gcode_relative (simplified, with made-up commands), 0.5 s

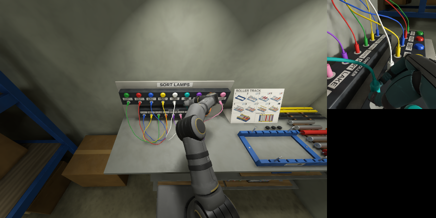R 650 -11 227, 71 1 -71, -2 100 -1, 4, tips 13 26 104, 14 49 105, 6 38 52. Base. Head 0 42. Camera 24 159 741, 75 0 -66, 0 -100 0

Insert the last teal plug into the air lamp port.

G91 G1 X10.7 Y-0.4 Z1.5 A0.0 B1.0 C1.0 S0.0
M100 (thumb) 0.8 0.1 -0.1
